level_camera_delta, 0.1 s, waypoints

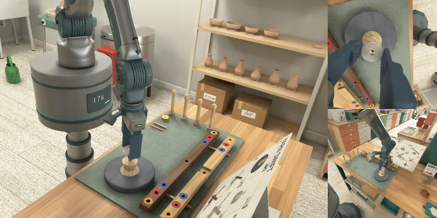R -69 532 726, -6 99 14, -43 -16 89, 43. Base. Camera 654, 4 48 87, 100 -8 0

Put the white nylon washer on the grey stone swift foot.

R501511501500502501491 B500500500
